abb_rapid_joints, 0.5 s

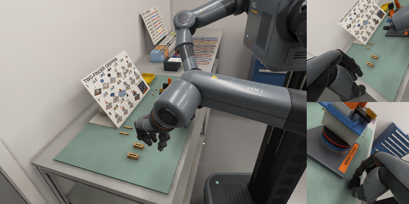R joints 80 9 -115 89 94 -85 -156, 373 -28 33, -1 -4 -100, -32 -95 4, 6, tips 15 30 123, 25 62 124, 6 44 72, -13 40 64. L joints -6 77 -2 123 86 -55 -18, 481 318 252, 0 -1 -100, -70 72 0, 19, tips 16 -29 123, 25 -65 125, 6 -65 124, -13 -40 67. Torso joints 837. Base. Camera 425 713 660, 11 -83 -55, -99 -7 -9
T_ROB_R: MoveAbsJ [79.5,9.0,-115.1,88.9,94.4,-84.9,-155.6], vmax, fine, tool0;
T_ROB_R: g_MoveTo 6.3;
T_ROB_R: Set_thumb [14.6,30.1,122.8];
T_ROB_R: Set_index [24.9,62.0,124.3];
T_ROB_R: Set_middle [5.6,44.0,72.1];
T_ROB_R: Set_ring [-13.2,40.2,63.9];
T_ROB_L: MoveAbsJ [-6.0,77.4,-2.1,123.4,86.3,-54.7,-18.0], vmax, fine, tool0;
T_ROB_L: g_MoveTo 19.5;
T_ROB_L: Set_thumb [16.4,-28.8,123.3];
T_ROB_L: Set_index [25.1,-64.9,124.7];
T_ROB_L: Set_middle [5.6,-64.7,124.2];
T_ROB_L: Set_ring [-13.1,-40.3,66.6];
Set_torso [836.6];
Set_base [0.0,0.0,0.0];

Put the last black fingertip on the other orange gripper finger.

T_ROB_R: MoveAbsJ [84.4,12.6,-112.9,95.5,97.3,-86.3,-154.0], vmax, fine, tool0;
T_ROB_R: g_MoveTo 0.0;
T_ROB_R: Set_thumb [20.2,49.3,116.8];
T_ROB_R: Set_index [23.4,43.8,117.2];
T_ROB_R: Set_middle [5.6,44.1,66.6];
T_ROB_R: Set_ring [-13.2,40.8,58.5];
T_ROB_L: MoveAbsJ [-5.9,77.3,-2.2,123.4,86.2,-54.7,-18.0], vmax, fine, tool0;
T_ROB_L: Set_thumb [16.6,-29.1,123.4];
T_ROB_L: Set_index [24.8,-64.4,124.7];
T_ROB_L: Set_middle [5.6,-64.3,124.2];
T_ROB_L: Set_ring [-13.2,-40.6,66.2];
